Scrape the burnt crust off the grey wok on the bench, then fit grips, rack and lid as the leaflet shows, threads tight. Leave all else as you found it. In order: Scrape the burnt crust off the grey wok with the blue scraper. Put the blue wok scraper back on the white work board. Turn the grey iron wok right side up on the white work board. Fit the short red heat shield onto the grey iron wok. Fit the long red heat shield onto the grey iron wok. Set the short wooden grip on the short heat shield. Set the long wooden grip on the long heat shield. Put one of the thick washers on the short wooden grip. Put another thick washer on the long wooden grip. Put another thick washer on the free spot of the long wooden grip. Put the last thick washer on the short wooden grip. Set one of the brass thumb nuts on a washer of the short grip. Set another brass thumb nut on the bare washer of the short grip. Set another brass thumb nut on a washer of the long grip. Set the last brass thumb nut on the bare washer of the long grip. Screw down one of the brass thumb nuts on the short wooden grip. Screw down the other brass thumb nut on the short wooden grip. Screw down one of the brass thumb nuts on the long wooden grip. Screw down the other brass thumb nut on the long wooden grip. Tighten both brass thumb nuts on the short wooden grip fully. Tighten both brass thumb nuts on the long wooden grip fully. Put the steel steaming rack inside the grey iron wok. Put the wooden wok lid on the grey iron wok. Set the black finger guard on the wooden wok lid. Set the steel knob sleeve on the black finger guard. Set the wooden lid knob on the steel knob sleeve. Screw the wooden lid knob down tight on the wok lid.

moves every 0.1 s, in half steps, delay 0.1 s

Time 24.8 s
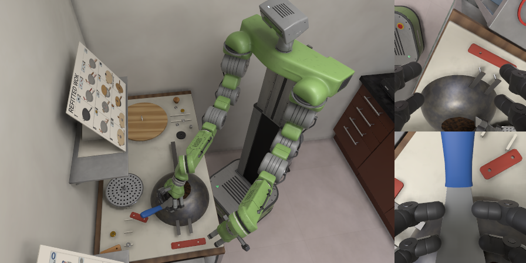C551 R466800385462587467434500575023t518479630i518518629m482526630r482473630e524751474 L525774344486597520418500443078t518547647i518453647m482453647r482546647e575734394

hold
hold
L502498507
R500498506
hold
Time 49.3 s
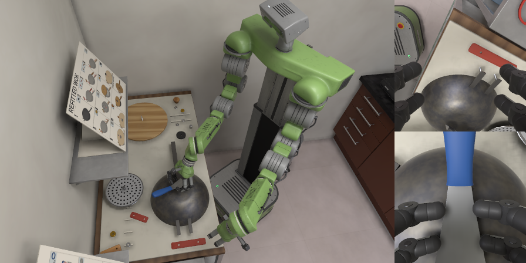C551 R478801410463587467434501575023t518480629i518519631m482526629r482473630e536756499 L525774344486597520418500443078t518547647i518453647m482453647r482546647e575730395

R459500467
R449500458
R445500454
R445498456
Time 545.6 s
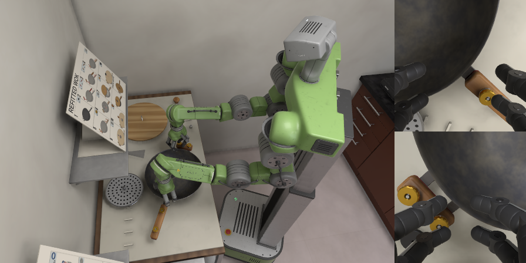C551 R478799471500600500417500444026t518478646i518520645m482521645r482480645e554738479 L466796399499600500540500409070t518543647i518457647m482457647r482543647e542744392

R508504562501546501500 L530552591501562499500
R507504545501534501500 L527570585500558500500
R505504524500520500500 L524582577500554500500
R503502511500508500500 L521582569501548501500
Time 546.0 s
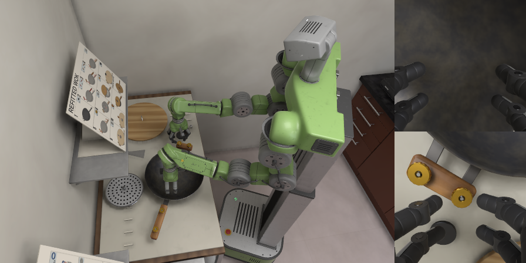C551 R479800483500600500404500473034t518475646i518525647m482525646r482475646e556737484 L471810419500600499493499400070t518543647i518457647m482457647r482543647e545752398

Re494510500 L517570555503538500500e505542513
L514556541503528500500
L509536522501516501500
L506522508
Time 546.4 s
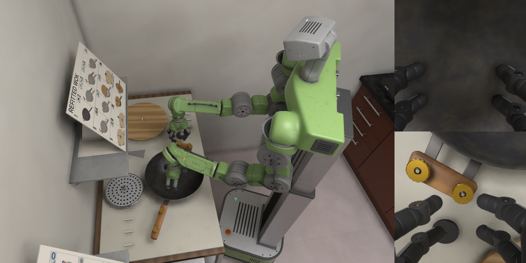C551 R478800483500600500404500473034t518475646i518525647m482525646r482475646e556738484 L474822428501600500472500404070t518543647i518457647m482457647r482543647e545758399

L503510503
hold
L501502499
L501500499500500500500
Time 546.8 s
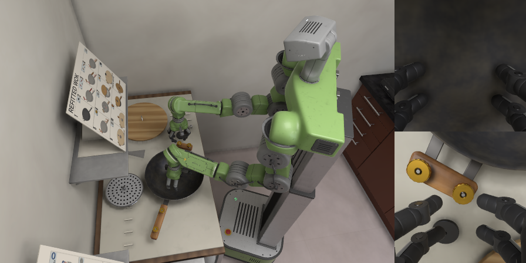C551 R479800483500600500404500473034t518475646i518525647m482525646r482475646e556738484 L474824429500600500471500404070t518543647i518457647m482457647r482543647e546759400

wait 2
L503502500
L503508500
L503514500
L501518499
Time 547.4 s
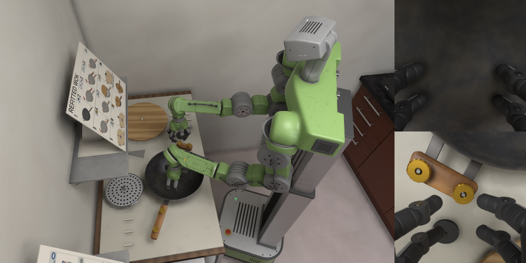C551 R479800483500600500404500473034t518475646i518525647m482525646r482475646e556738484 L474824429500600500471500404070t518543647i518457646m482457646r482543646e546759400

L501520499
L501522499
hold
L501524499i500500501m500499501r500499501
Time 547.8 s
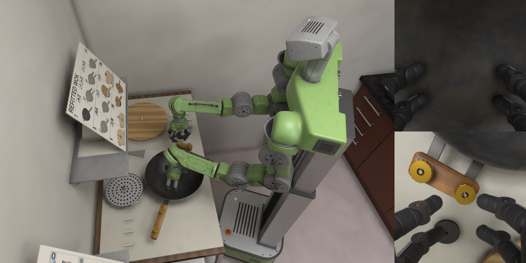C551 R479800483500600500404500473034t518475646i518525647m482525646r482475646e556738484 L474824429499600501471500404070t518543647i518457646m482457646r482544646e545759400

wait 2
Li500500502
hold
L506524497
R496504499
R494510500
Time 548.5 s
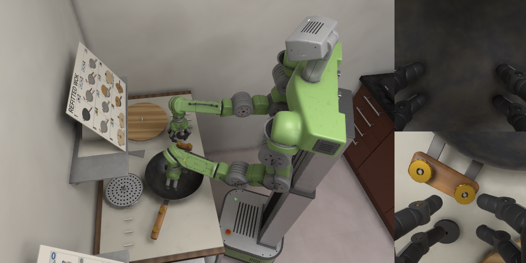C551 R479800483500600500404500473034t518475646i518525647m482525646r482475646e556738484 L473824429499600501471501404070t518543647i518457646m482457647r482544646e545759400

R493520499501502499500 Lr500498501
R491526497 Lr500498501
R494528497 Lr500498502
R496520499
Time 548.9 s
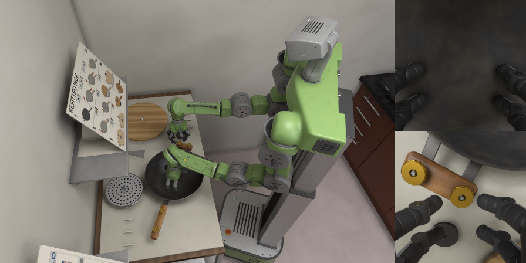C551 R478804483500600500403500474034t518475646i518525647m482525646r482475646e554739484 L473824429499600501471501404070t518543647i518457646m482457647r482543646e545759400

R497512500 Lm500501500
hold
hold
hold
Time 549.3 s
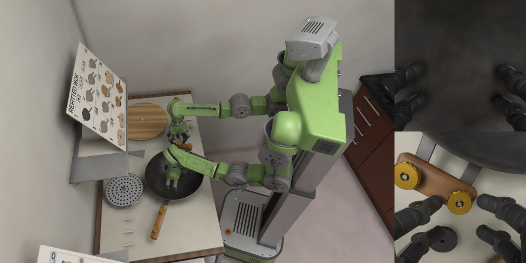C551 R478807483500600500403500474034t518475646i518525647m482525646r482475646e554740484 L473824429499600501471500404071t518543647i518457647m482456647r482543647e545759400

Rt500505500i500495500m500496500r500504500
hold
Rt500505500i500495500m500496500r500504500 Lm500501500
Rt500505500i500495500m500496500r500504500
Rt500505500i500495500m500496500r500504500
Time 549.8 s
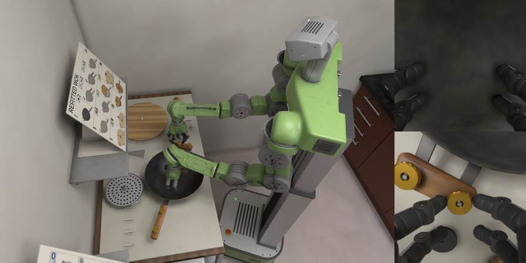C551 R478807483500600500403500474023t518481646i518520647m482521646r482479646e554740484 L473824429499600500471500404070t518543647i518457647m482457647r482543647e545759400

Rt501500500i500495500m500496500r500504500
Ri500500499m500496500r500504500
Rt500499499i500500499m500496500r500504500 Lr500498501
Rm500496500r500504500 Lm500502500
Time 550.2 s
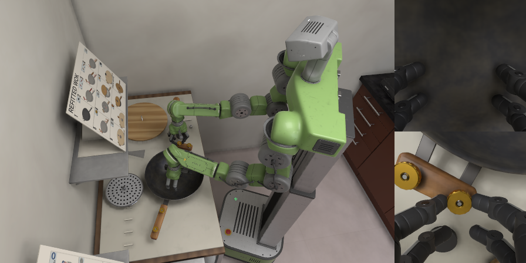C551 R477807483500600500403500474022t519481647i518518647m482516646r482484646e554740484 L473824429499600500471500404070t518543647i518457647m482457647r482543647e545759400

Rm500496500r500504500
Rt500499500m500496500r500504500
Rm500496500r500504500 Lm500501500
Rm500495500r500504500 Li500501501
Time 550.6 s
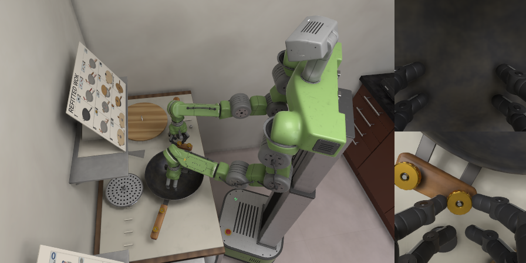C551 R478807483500600500403500474022t519480646i518519647m482512646r482488646e554740484 L473824429499600500471500404071t518543647i518457647m482458647r482543647e545759400

Rm500495500r500505500
Rm500495500r500505500
Ri500498499m500499499r500501499
Rt500510497i500484495m500486493r500514493
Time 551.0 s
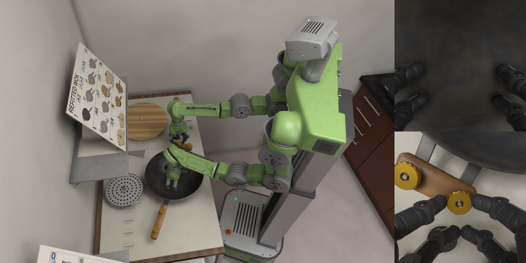C551 R477807483500600500403500474023t519480646i518519646m482507647r482493647e554740484 L473824429499600500471500404070t518543647i518457646m482458647r482543647e545759400

Rt500520491i500471486m500473483r500526483
Rt500525487i500464479m500466476r500534476 Lm500499500
Rt500524488r500532477 Lm500499500r500498500
Ri500464480r500533478
hold
